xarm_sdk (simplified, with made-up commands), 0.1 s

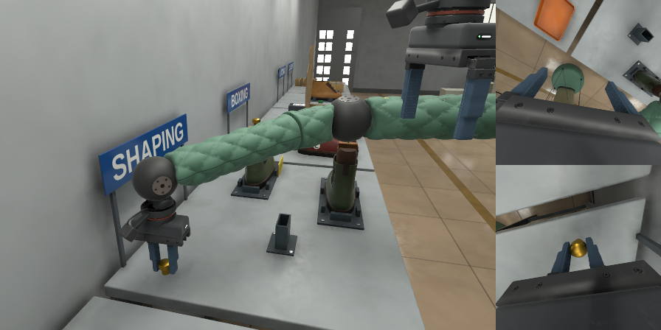R 1062 -218 41, 0 0 -100, 94 -34 0, 29. L 642 -27 402, 0 0 -100, 0 -100 0, 110. Camera 950 390 502, -11 -93 -35, -99 11 0
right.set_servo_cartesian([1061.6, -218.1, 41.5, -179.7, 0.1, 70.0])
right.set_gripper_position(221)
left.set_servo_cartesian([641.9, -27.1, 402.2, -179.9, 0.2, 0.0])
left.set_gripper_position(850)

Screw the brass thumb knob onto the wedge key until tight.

right.set_servo_cartesian([1053.0, -222.4, 100.2, -179.7, 0.1, 72.3])
right.set_gripper_position(135)
left.set_servo_cartesian([641.0, -27.1, 402.2, -179.9, 0.1, 0.0])
